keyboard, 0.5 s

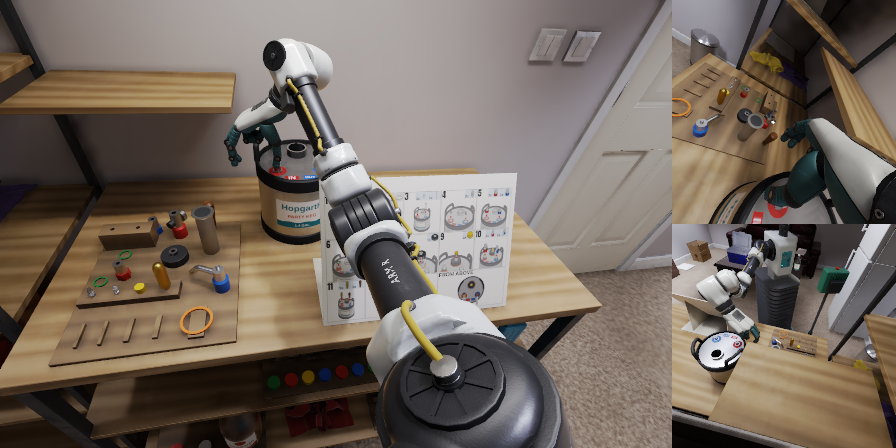R -146 373 624, -2 100 0, -100 -2 5, 70, tips 15 5 124, 24 92 125, 6 89 125, -9 40 66, -22 39 59. Base. Head -56 38. Camera 609, 5 65 75, 100 -7 0

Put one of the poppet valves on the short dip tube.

> a69 f19 s63 e2 x42 thumb 0 16 0 index 0 -21 0 middle 0 -18 0
